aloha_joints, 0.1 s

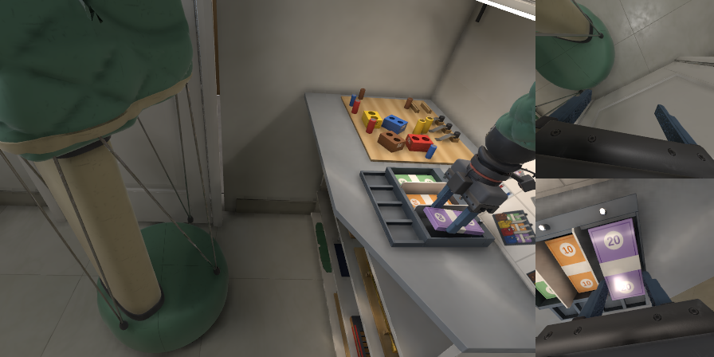R joints 35 110 -80 112 100 -50 45, 319 -764 843, -10 11 -99, -74 -67 0, 59. L joints -66 -12 23 138 17 -73 -25, 13 352 656, 0 0 -100, 0 100 0, 110. Torso joints 736. Base. Camera -295 -707 1306, 61 44 -65, 63 -77 7
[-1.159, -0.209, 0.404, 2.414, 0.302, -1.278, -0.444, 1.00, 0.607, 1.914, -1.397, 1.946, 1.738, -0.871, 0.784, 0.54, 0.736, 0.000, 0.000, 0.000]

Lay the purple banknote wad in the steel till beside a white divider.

[-1.158, -0.208, 0.405, 2.413, 0.304, -1.278, -0.444, 1.00, 0.602, 1.902, -1.398, 1.946, 1.724, -0.863, 0.799, 0.45, 0.736, 0.000, 0.000, 0.000]
